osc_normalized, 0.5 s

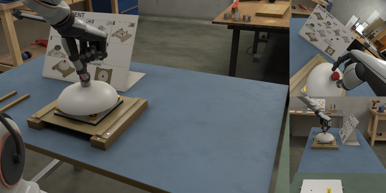R 573 225 163, 0 -1 -100, 100 4 0, 8, tips 0 46 176, 43 86 178, 10 64 99, -14 58 88, -31 58 80. Base. Camera -95 -347 526, 78 42 -47, 46 -89 -4

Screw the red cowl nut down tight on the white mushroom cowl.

[0.000, 0.000, 0.000, 0.000, 0.000, 0.000, 1.00, 0.088, 0.046, -0.001, -0.053, -0.058, -0.015, 0.000, 0.000, 0.000, 0.000, 0.000, 0.000, 0.000, 0.000, 0.000, 0.000, 0.000, 0.000]
